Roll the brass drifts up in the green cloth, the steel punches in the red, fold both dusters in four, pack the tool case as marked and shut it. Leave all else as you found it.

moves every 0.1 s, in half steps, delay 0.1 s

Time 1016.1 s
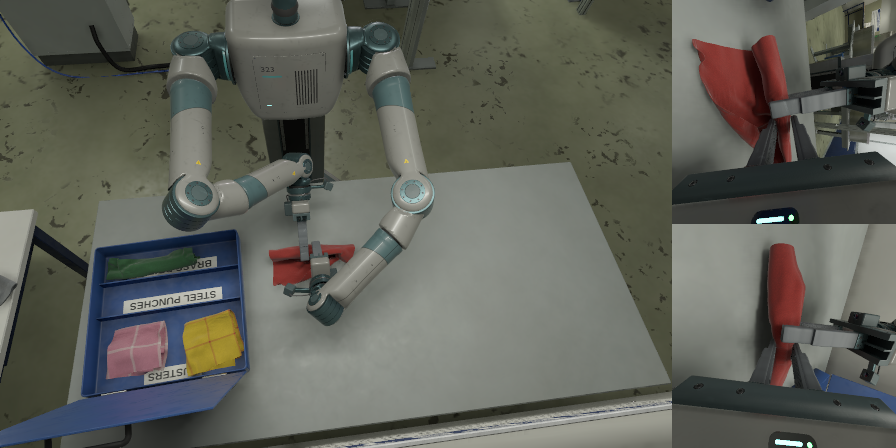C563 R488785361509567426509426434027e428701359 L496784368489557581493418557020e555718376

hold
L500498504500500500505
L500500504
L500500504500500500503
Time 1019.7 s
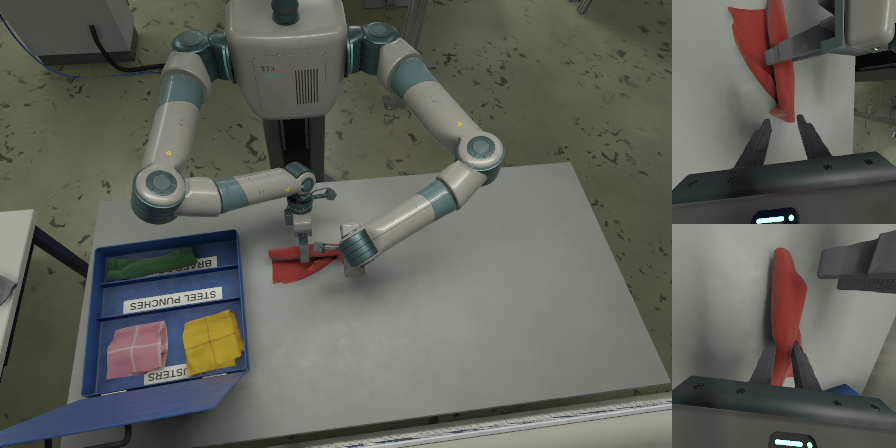C563 R487787362504593464512463408027e412691358 L518773361497595532488468594048e589690387

R500498509548500504500 L500498504463500496500e524472518
R500494509546502503500 L500498504463500496500
R500494509548502504500 L497498505463500496500
R500494512548500504491e496518500 L499498506463500496504
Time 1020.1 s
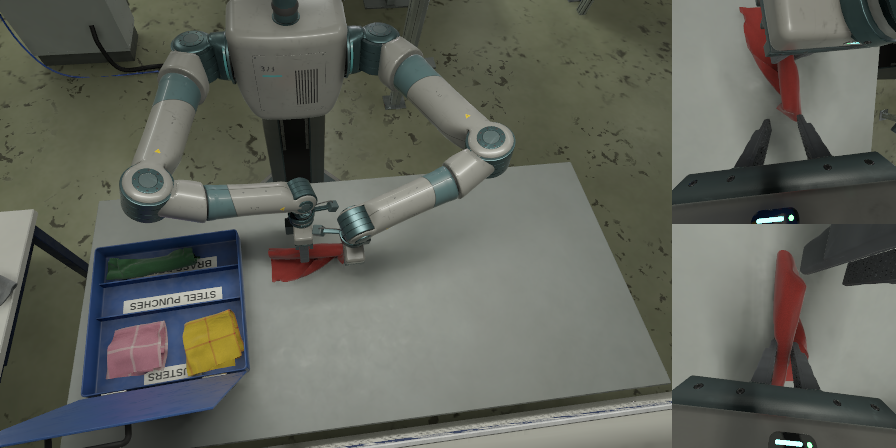C563 R487787363501599487512487402018e408691359 L518774361499599513488487598048e593686390

R499500511550500505482e498524499 L497498505463500496500
R500500509548500504500e505530498 L498498503463500496505
R500498509539500504500e505534498 L498498503470500497500
R499498506526500503500e510526499 L498496503
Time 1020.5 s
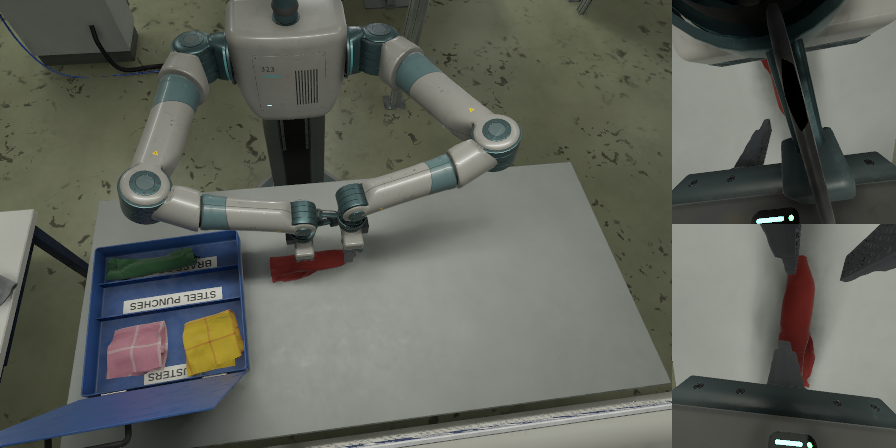C563 R487787364498599513512513402000e407695358 L518774362501600493488507599048e595683392

hold
hold
hold
hold
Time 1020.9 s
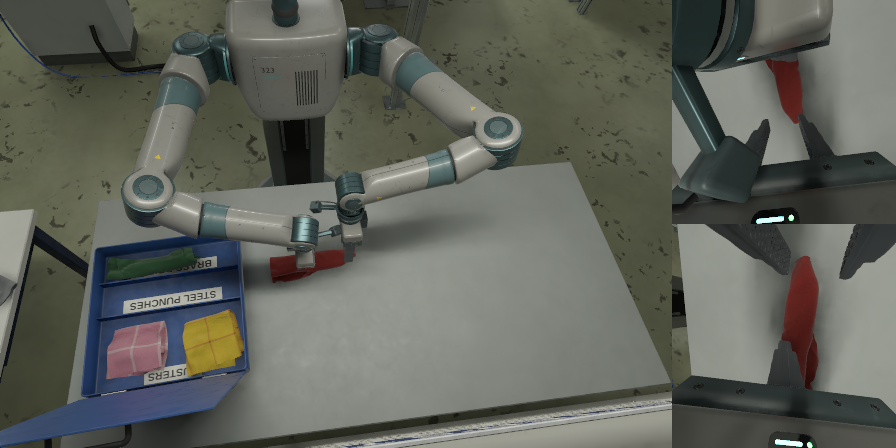C563 R487787365497598522512522403000e408696358 L518773362502599487488513598053e595683392

hold
R489490499494500499510 L498498503503500499507
R478480495489500499513 L498500503506500501500
R464466491481500496500 L495500504511500501500
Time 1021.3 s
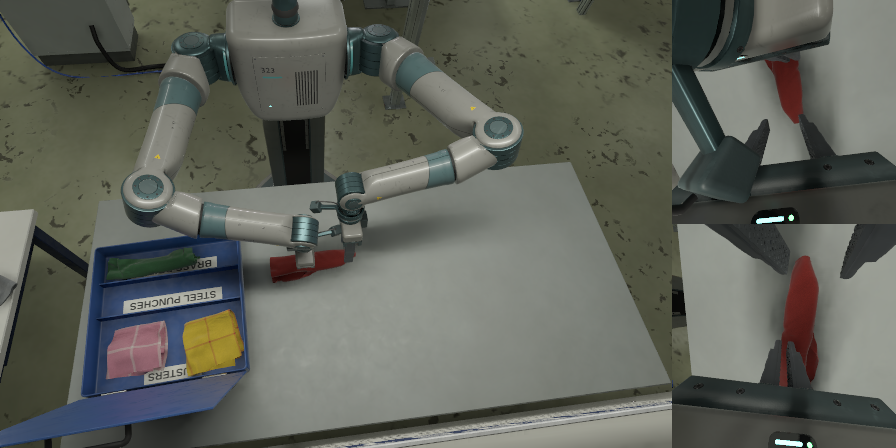C563 R486786365498598520512520403013e407695358 L518773362502599488488512599060e595683392

R452458487475500495507 L494500506514500503500
R444452485472500496500 L493500508517500503500
R442450481470500497507 L491502509517500503500
R445458483471500498500 L476508505511500501500
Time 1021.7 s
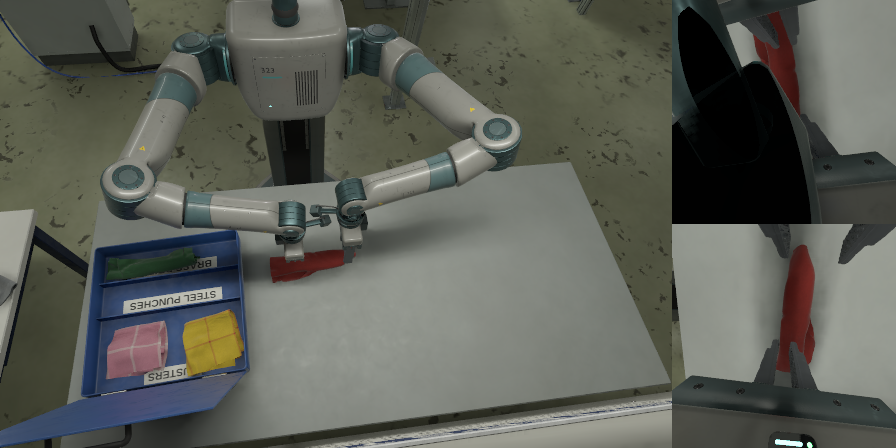C563 R479780362500600506512506401027e398688360 L517774363500600496488504599060e594684392

R452468483471500498507 L462516502503500499505
R459478484474500497500e458468513 L446522498496500500500
R462484486476500498507 L439524498492500498505
R464486487476500498500 L435526498491500500500
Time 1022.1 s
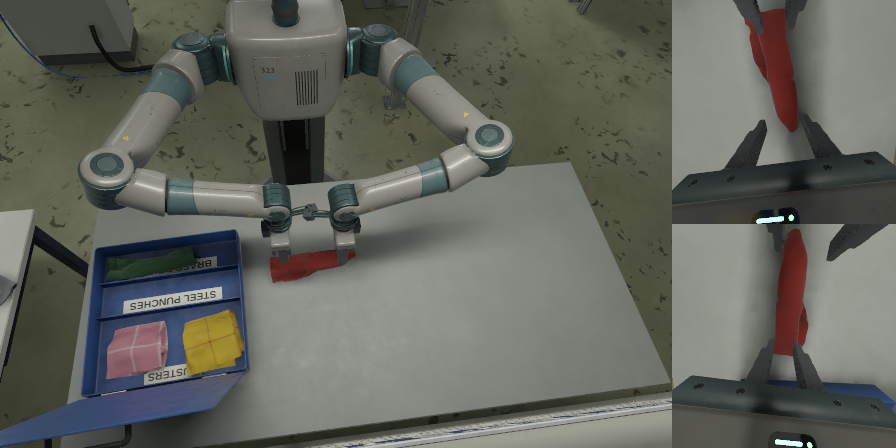C563 R472776359501600492512492401041e391682362 L510777362500600497488503599067e589686388

R466486488476500498508 L435526498489500499503
R465486485476500498500 L435528498489500499500e441514467
R467484486477500496500 L439530498489500499500
R474488490481500496500 L450534499
